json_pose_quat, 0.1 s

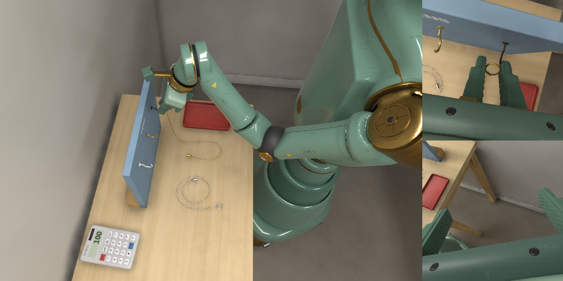R 397 -475 1137, 60 48 -64, 60 -80 -4, 110. L 534 89 1033, 44 3 -90, 8 -100 1, 18. Camera 361 545 1710, 3 -48 -88, -99 -14 4
{"right": {"position": [0.397, -0.475, 1.137], "rotation": [0.149, -0.861, -0.279, -0.397], "gripper": 0.110}, "left": {"position": [0.534, 0.089, 1.033], "rotation": [0.005, -0.973, -0.041, -0.226], "gripper": 0.018}}

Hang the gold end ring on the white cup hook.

{"right": {"position": [0.397, -0.475, 1.138]}, "left": {"position": [0.524, 0.127, 1.044], "rotation": [0.007, -0.974, -0.041, -0.225], "gripper": 0.013}}
